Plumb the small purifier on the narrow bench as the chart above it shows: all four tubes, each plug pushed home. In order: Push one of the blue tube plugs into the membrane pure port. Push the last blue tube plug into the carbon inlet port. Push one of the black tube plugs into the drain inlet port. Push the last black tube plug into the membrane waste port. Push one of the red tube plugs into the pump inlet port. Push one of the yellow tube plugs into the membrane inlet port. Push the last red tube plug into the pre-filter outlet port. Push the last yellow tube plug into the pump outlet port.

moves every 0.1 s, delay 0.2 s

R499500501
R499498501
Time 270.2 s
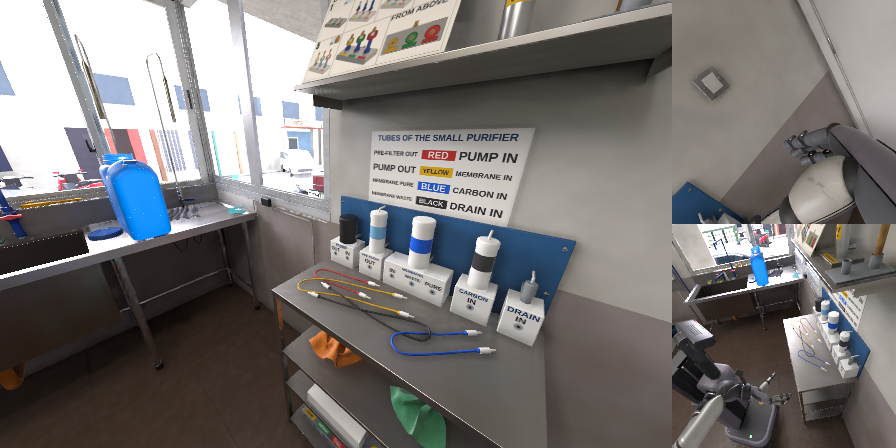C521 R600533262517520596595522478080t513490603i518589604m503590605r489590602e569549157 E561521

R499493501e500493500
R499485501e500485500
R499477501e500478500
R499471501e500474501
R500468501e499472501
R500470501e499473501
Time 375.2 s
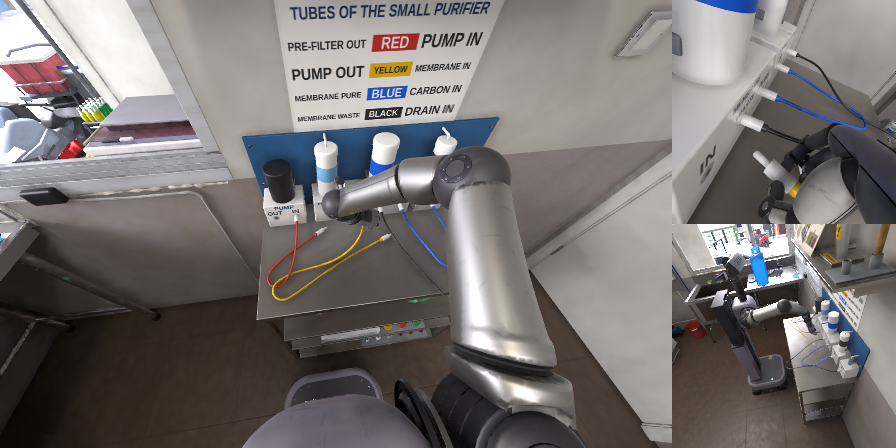C552 R522639359494590543600508499004t515527590i516548591m505539552r492536546e546551305 E492552

R496513509501490502500t501507497
R497510508501494501500
R498506504
R499502501
hold
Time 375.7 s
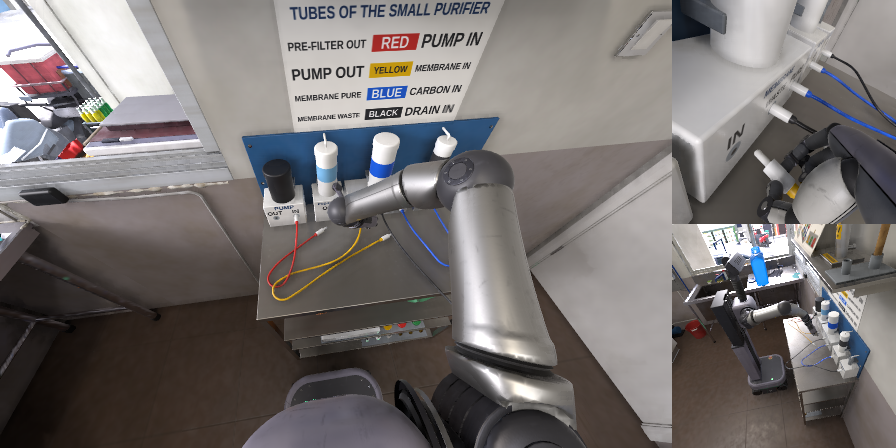C552 R520644362485589542599511514004t515527590i515549591m505539552r492536546e546554305 E492552

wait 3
R498499500500497499500
R498498502499495499500
R497498503498491499500
R497498504498489500500
R497498503498490500500
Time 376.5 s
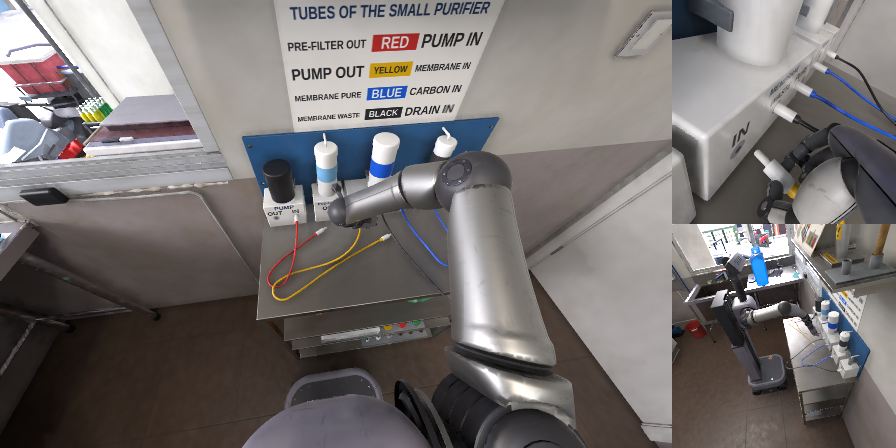C552 R520645363484590542598510516004t515527590i515549591m505539552r492536546e546554306 E492552

R497498502499493500500
R498499501500496500500
hold
hold
hold
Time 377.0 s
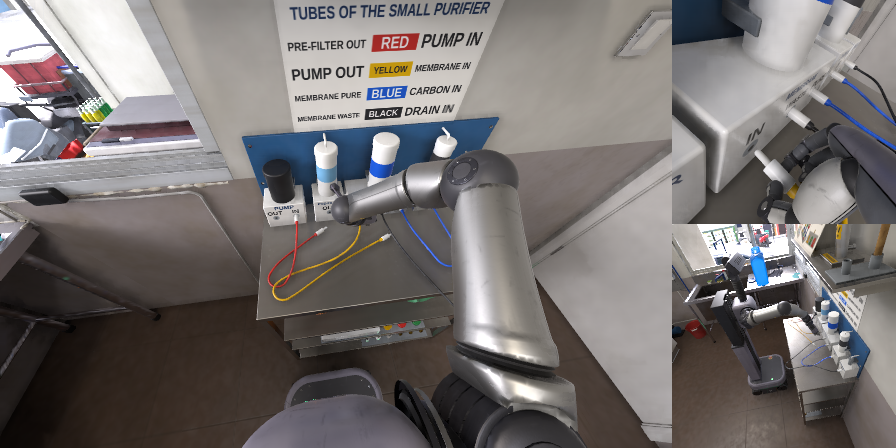C552 R519644364479590537595510528004t515527590i515549591m505539552r492536546e548553305 E492552

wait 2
R499499501
R498499503
R498499504
R498499505
R499499504
R499499503
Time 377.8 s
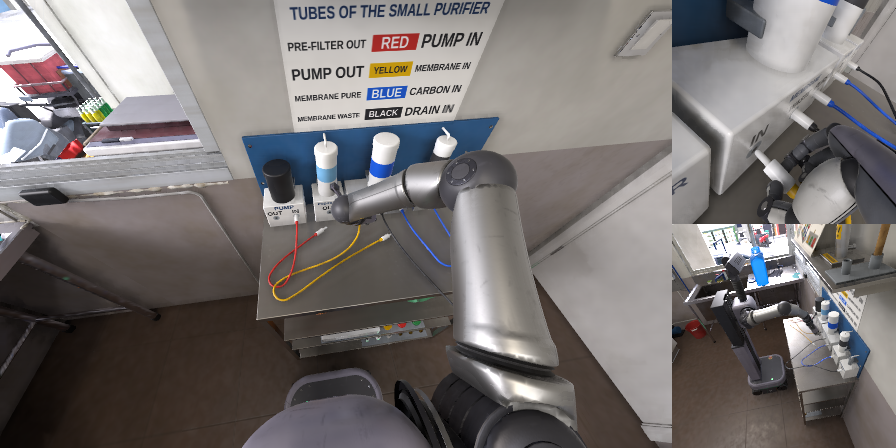C552 R519644365479590537595511528004t515527590i515549591m505539552r492536546e547554305 E492552

R499499501
hold
hold
hold
R500499503500495500500
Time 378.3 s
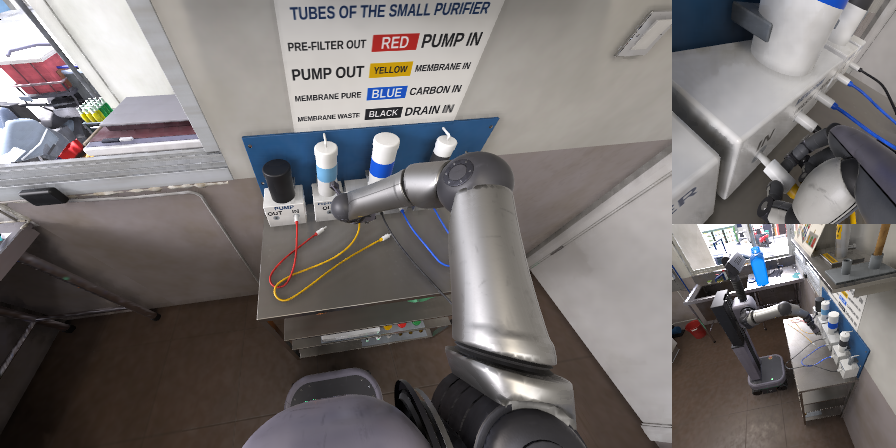C552 R519644367479590537595511528004t515527590i515549591m505539552r492536546e547554306 E492552

R501498506500491500500
R501498508
R499498509500497500500t502509497i502491495
R497498510500501500500t502511496i502490494
R496498508500502500500t502512495i502488493
R496497508500502500500t502514493i502487492
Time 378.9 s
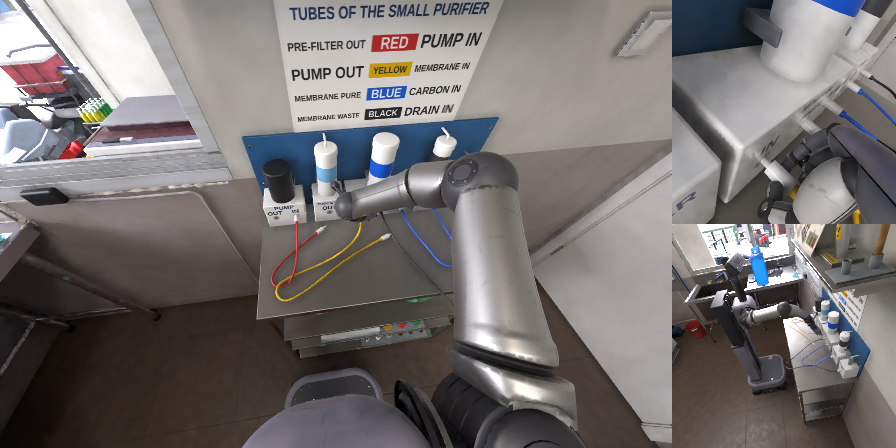C552 R519644369476590535593511536004t515527590i516548591m505539552r492536546e548554306 E492552

R495497508500502500500t503516492i503486491
R494498509i503485490
R494498509501501500500
R495499509
R497498506500498500500
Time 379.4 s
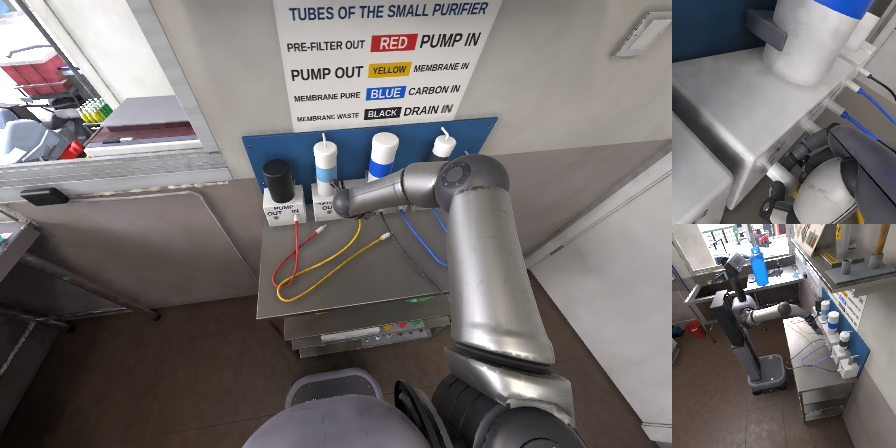C552 R518644371478591536594511532003t514528589i515548591m505539552r492536546e546556307 E492552

R499498502500496500500
R500498500500495500500
R500498499
hold
R499498500500499500500
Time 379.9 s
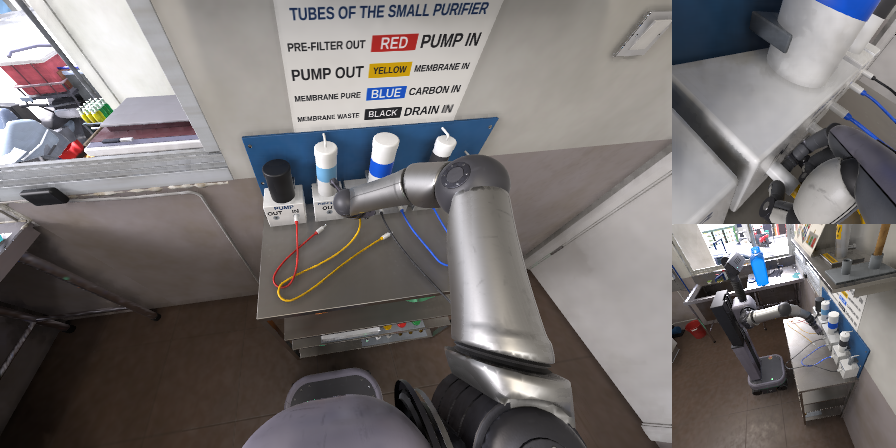C552 R518644371476590535593511535003t515528590i515548590m505539552r492536546e548555306 E492552

hold
hold
R499498498
R499499496
R499499496
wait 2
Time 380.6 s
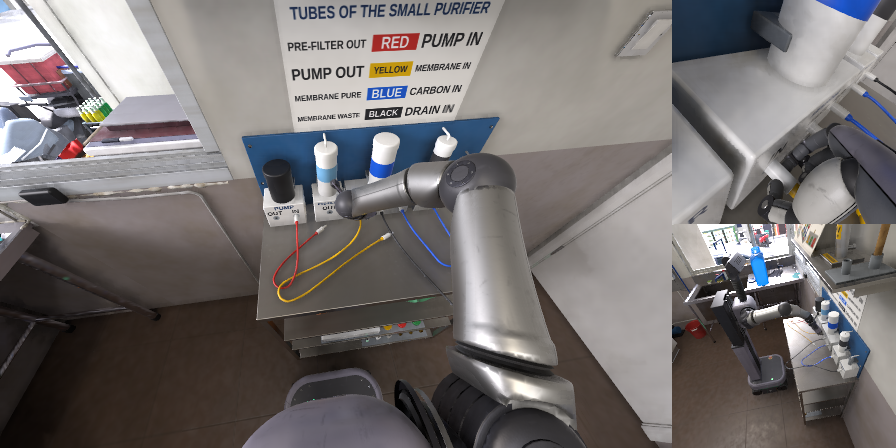C552 R519644370476590535593511536003t516528590i515548590m505539552r492536546e548554305 E492552

Rt501512494i502488493
Rt501504498i501496498
Rt500499500i500501500
Rt499498500i499501500
Rt499497501i499502500
Rt499496500i499503499
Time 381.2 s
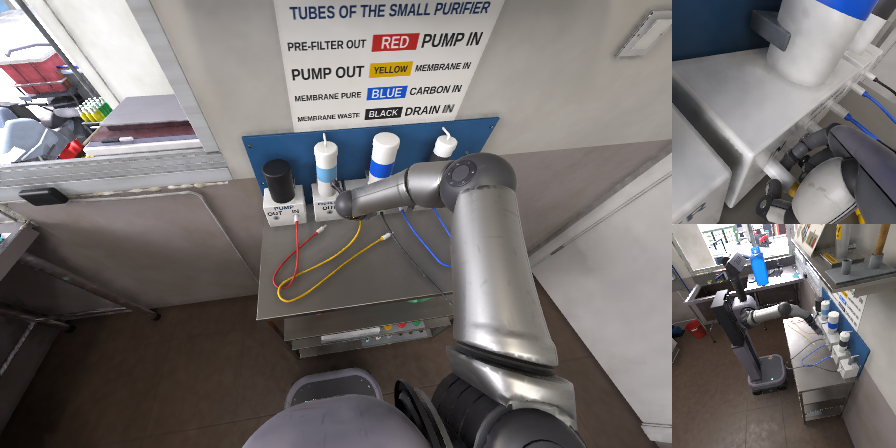C552 R519644370476591535593511536005t517526590i516550591m505539552r492536546e548554305 E492552

Rt498491500i498511499m500499504r500499504
Rt498493501i498510500m500498506
Rt499496500i499507501m500500506r500499504
Rt499499500m500500505r500499505
Rm500500505
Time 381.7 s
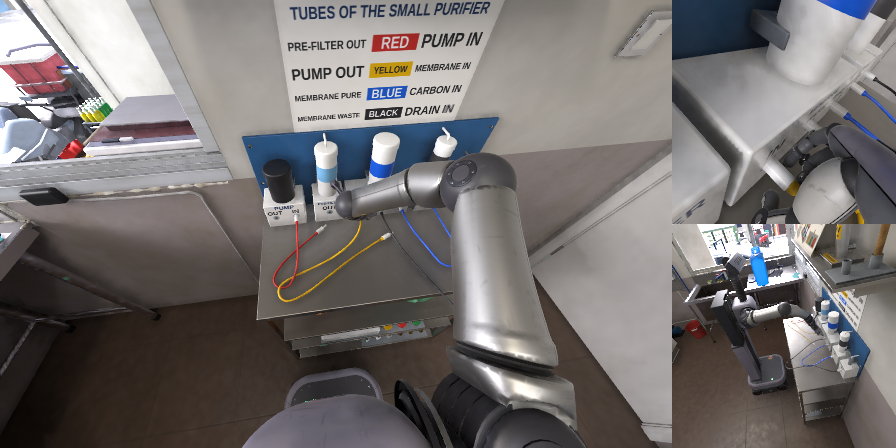C552 R519644369476591535592511536019t514518591i514561591m505537557r492535550e548554305 E492552

Rr500499504
Rm500499503
hold
R499500499m499500502
hold
R499499498
R500494497m500500501
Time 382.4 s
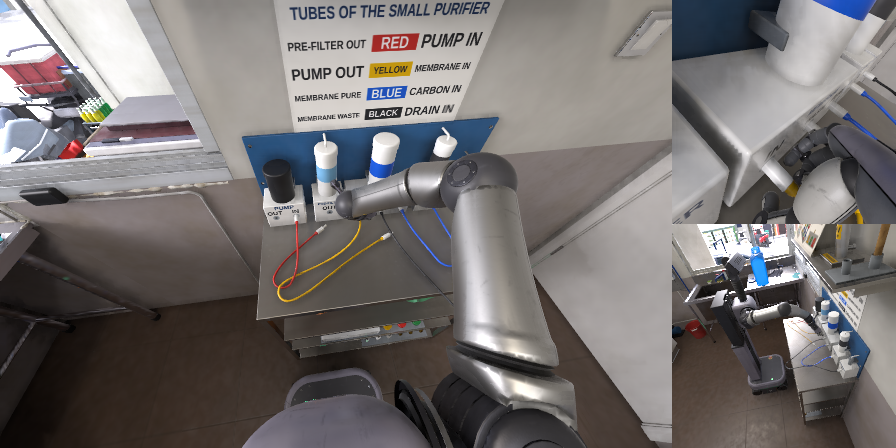C552 R519644369476591535592511536019t514517591i514561591m505537563r492534555e548554306 E492552

R502487494
R502476489501502499500
R498469483501505498500m500500499
R482472477501511497500
R464480473501516496500
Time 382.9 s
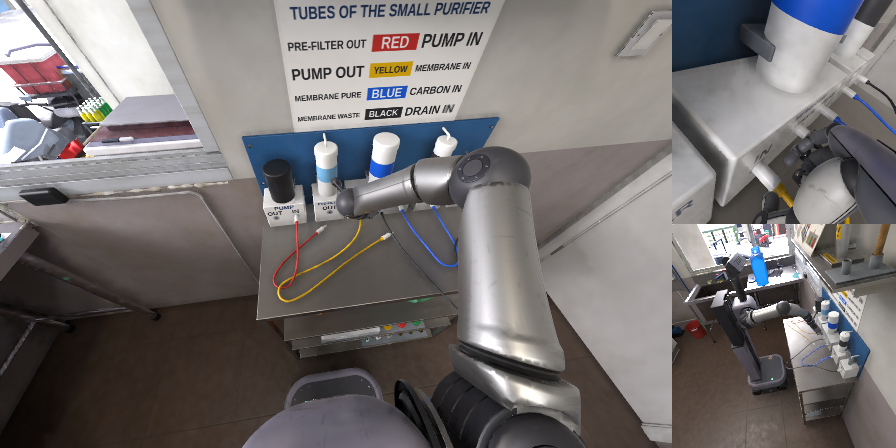C552 R519639367477590536593510535019t514517591i514561591m505537563r492534555e550551304 E492552

R450491472502520495500
R444499474503522495500
R444506477504522496500
R445511480504521496500
R452518486504519497500
